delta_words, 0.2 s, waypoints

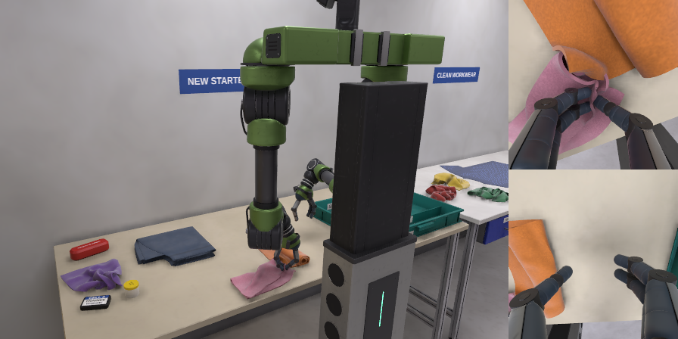R 233 697 1614, 0 100 0, 86 0 52, 60, tips 0 -39 146, 12 38 147, -12 38 147. L 124 789 1321, -11 99 2, 98 11 -17, 0, tips 0 8 143, 12 -11 146, -12 -7 145. Base. Camera 815, 0 28 96, 100 0 0

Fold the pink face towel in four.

R right 0 open 1t500500500i500500500m500500500 L right 5 down 4 tipaway 1 tipleft 4 close 1t500500499i500501499m500498500 B500500500
